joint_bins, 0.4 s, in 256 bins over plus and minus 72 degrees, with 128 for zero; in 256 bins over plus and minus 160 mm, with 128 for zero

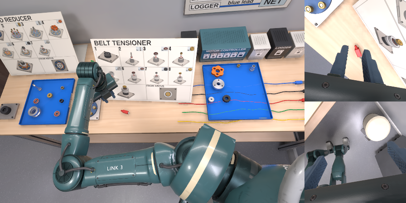R joints -17 126 17 112 -59 75 -152, 388 -354 256, 0 0 -100, 0 -100 0, 110. L joints 103 132 -99 104 -99 93 -140, 118 632 116, 0 1 -100, 93 -38 0, 26. Torso joints 433. Base. Camera -14 255 790, 28 28 -92, 52 -85 -10

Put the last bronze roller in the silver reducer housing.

128 128 128 128 128 128 128 255 129 118 130 158 134 134 156 60 128 128 128 128
